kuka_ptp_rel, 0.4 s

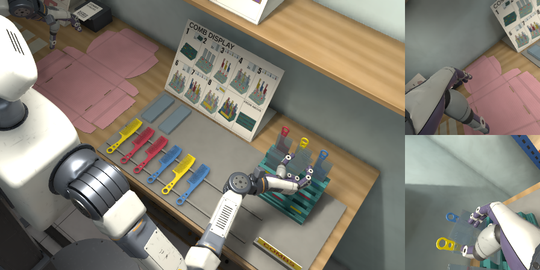R joints 0 40 -11 98 140 50 4, 597 -485 200, 100 0 -1, 0 -97 -23, 46, tips 15 11 125, 24 73 125, 7 73 125, -10 42 56, -22 41 52. L joints 84 91 -85 124 67 -59 40, 468 391 294, 0 0 -100, -100 0 0, 96, tips 15 12 123, 21 -106 124, 4 -106 125, -13 -107 122, -28 -104 102. Torso joints 795. Camera -146 -618 1272, 48 33 -81, 61 -79 4

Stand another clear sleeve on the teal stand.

R: PTP_REL {A1 -0.62, A2 -0.95, A3 0.50, A4 -1.69, A5 -3.46, A6 -1.81, A7 3.25}
R: GRIP(32.0)
L: PTP_REL {A1 -0.01, A2 -0.02, A3 -0.01, A4 -0.05, A5 0.01, A6 0.02, A7 -0.03}
